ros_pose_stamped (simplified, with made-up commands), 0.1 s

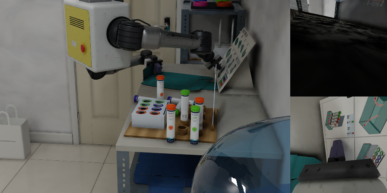R 744 27 928, 76 7 -65, 63 -37 69, 0. L 477 222 906, -13 -98 -17, 99 -13 1, 0. Base. Camera -742 -1607 1528, 49 80 -34, 85 -53 0
right_pose: {position: {x: 0.7440, y: 0.0272, z: 0.9279}, orientation: {x: 0.743, y: 0.523, z: 0.364, w: 0.207}}
right_gripper: {position: 0.0000}
left_pose: {position: {x: 0.4772, y: 0.2219, z: 0.9059}, orientation: {x: 0.575, y: 0.503, z: -0.483, w: 0.427}}
left_gripper: {position: 0.0000}
base: {forward: 0.0000, left: 0.0000, turn_left: 0.000}

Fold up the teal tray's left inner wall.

right_pose: {position: {x: 0.7539, y: 0.0182, z: 0.9228}, orientation: {x: 0.740, y: 0.523, z: 0.366, w: 0.211}}
right_gripper: {position: 0.0050}
left_pose: {position: {x: 0.4657, y: 0.2130, z: 0.9040}, orientation: {x: 0.564, y: 0.519, z: -0.474, w: 0.433}}
base: {forward: -0.0001, left: 0.0000, turn_left: 0.000}
